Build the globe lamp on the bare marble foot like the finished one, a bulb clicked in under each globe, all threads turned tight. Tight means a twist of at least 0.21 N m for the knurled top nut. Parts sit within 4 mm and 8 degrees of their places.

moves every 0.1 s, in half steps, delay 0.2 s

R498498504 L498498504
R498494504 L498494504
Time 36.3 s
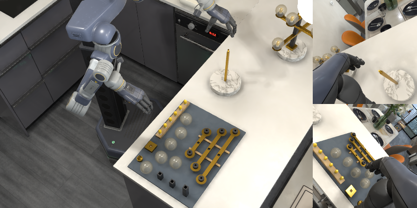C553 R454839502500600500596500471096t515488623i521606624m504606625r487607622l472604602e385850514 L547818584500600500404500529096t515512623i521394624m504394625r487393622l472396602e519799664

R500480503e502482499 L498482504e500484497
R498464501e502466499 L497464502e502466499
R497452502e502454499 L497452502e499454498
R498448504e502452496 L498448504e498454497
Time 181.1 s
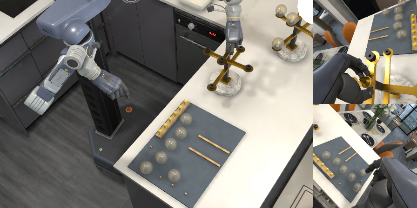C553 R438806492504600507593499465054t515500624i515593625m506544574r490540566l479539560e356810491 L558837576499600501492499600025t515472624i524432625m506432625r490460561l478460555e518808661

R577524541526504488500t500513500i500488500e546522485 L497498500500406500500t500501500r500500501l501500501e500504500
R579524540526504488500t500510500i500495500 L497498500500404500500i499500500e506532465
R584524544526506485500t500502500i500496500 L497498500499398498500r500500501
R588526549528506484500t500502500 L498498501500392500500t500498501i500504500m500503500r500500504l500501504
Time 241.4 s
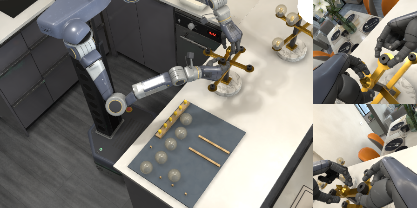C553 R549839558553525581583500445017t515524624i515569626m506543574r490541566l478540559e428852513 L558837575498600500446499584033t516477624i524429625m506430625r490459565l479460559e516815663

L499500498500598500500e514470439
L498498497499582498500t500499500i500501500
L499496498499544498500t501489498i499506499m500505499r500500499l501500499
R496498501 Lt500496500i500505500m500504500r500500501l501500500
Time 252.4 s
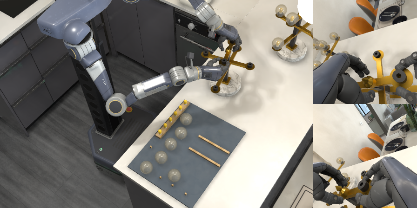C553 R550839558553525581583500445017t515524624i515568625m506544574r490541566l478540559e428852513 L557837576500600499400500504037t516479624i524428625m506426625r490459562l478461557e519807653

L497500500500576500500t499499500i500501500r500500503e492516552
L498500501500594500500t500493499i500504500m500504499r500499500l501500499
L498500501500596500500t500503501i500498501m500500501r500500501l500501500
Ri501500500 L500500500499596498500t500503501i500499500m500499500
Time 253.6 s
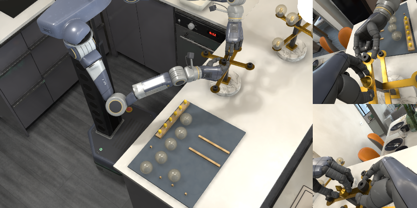C553 R550839558553525581583500445017t515524624i515569625m506544574r490541566l478540559e428852513 L558837575499600500518500598032t515477624i524430625m506430625r490460567l479461560e518812653

Lt500502500i500504500m500504500l501500500
Lt500502500i500504500m500505500
Li500504500m500504500
Li500499500m500504500
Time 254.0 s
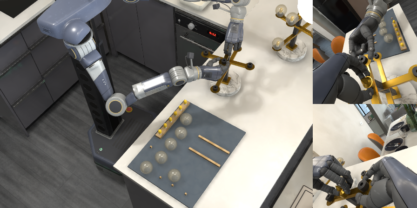C553 R549839558553525581583500445017t515524624i515569625m506544575r490541566l478540559e428852513 L558837575499600500527500596024t515473624i524434625m506435625r490460566l479461559e518811651

L497500502500498500500t500495499i500501499m500502499
L498498504500480500500t501484496i499507498m500506497r500499498l500500498e499500518
L498498504500462500500t503473491i498513496m499511494r500500497
L495498504500454500500t503478493i498511497m499511495r500500497l501500497
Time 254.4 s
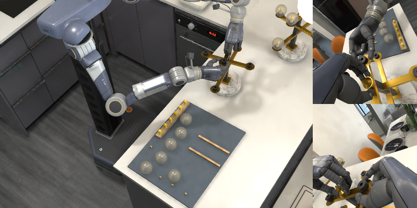C553 R549839558553525581583500445017t515524624i515569625m506544575r490541566l478540559e428852513 L558837575499600500526500596022t515474624i524435625m506439625r490460566l479461559e518812651

L497498502500452500500i498511496r500500497
L497498502500452500500t506477492i498513496m500513495r500500497l501499498
L497498502500452500500t507474490i498515495m500514494r500500497l500500498
L496498501500452500500t507472489m499515493r500500497l500500498e495496524
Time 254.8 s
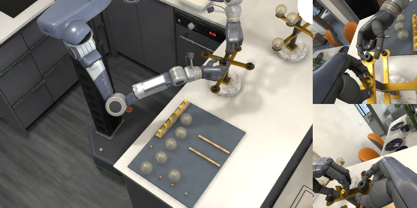C553 R549839558553525581583500445017t515524624i515569625m506544575r490541566l478540559e427852513 L558837575499600500495500600017t512470623i524437625m506439624r490460562l479461556e517814658

L496498501500454500500l500500498
L496498501500472500500m499514493r500499498l500499498
L496498501500490500500
Lt506475491i497514495m500512494r500499498l500499498
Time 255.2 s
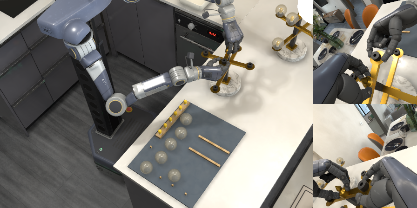C553 R550839558553525581583500445017t515524624i515569625m506544575r490541566l478540559e428852513 L558837575499600499461500592016t513470623i524437625m506440625r490460559l479460553e516814664

Lt507472489i497516494m499514493
L496498501502496499500r500499499l500499499
L496498501502480499500r499498499
L494498502500462500500
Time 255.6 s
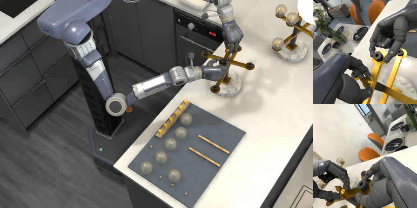C553 R550839558553525581583500445017t515524624i515569625m506544575r490541566l478540559e428852513 L558837575499600499457500590017t514470623i524437625m506440625r490459557l478459551e516814664

L494498502500454500500
L494498502500456500500
L494498499500472500500e504488495
L494498499
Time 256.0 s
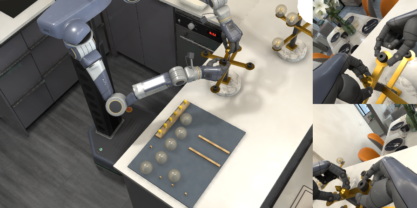C553 R550839558553525581583500445017t515524624i515569625m506544575r490541566l478540559e427852513 L558837575499600499437500578016t515470623i524437625m506440625r490457556l478458551e516813665

L494498499500498500500
hold
hold
L494498499500480500500
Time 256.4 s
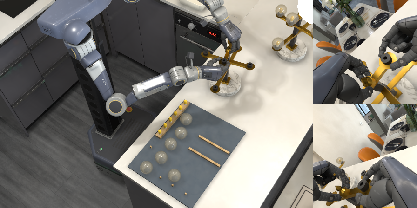C553 R550839558553525581583500445017t515524624i515569625m506544575r490541566l478540559e428852513 L558837575500600499428500569016t515470623i524437625m506440624r490457556l478458551e516812665

L493498500500460500500
L493498500500452500500
L493498500500456500500
L494498499502472499500
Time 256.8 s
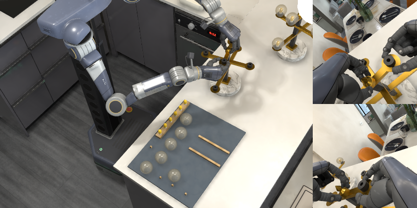C553 R550839558553525581583500445017t515524624i515569625m506544575r490541566l478540559e428852513 L558837575500600499416500555016t515470623i524437625m506440625r490457556l478458551e517811664

hold
hold
L494498499500480500500e503490485
L493498500500460500500
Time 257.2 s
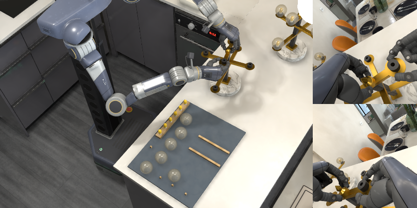C553 R550839558553525581583500445017t515524624i515569625m506544575r490541566l478540559e428852513 L558837576500600499408500540016t515470623i524437625m506440624r490457556l478458551e517809661

L493498500501452502500
L493498498501454502500e507484460
L494498499500472500500
L494498499
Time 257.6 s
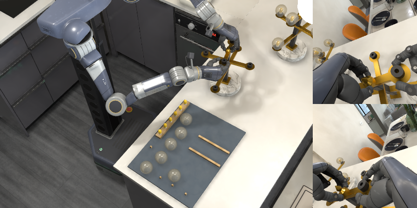C553 R550839558553525581583500445017t515524624i515569625m506544575r490541566l478540559e428852513 L557837576500600499400500509016t516470623i524437625m506440624r490457556l478458551e519806654

hold
Lt503473489i497518493m500512494
Lt502479492i497513495m500509495
L494496499t501493498i499505499m500503499
Lt500501500i500499500m499499500
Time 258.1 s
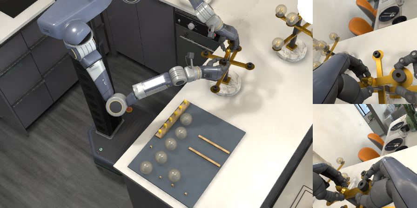C553 R550839558553525581583500445017t515524624i515569625m506544575r490541566l478540559e428852513 L557837576500600499400500505017t516470623i524436625m506440624r490457556l478458551e519806653

Lt500502500i500499500m499498500
L494496499t500503500i500498500m500497500
Lt500504500i500497500m500497500
Lt500507501i500492500m500490500r500500503l500501504
Lt499506501m500490500r500501504l500501503
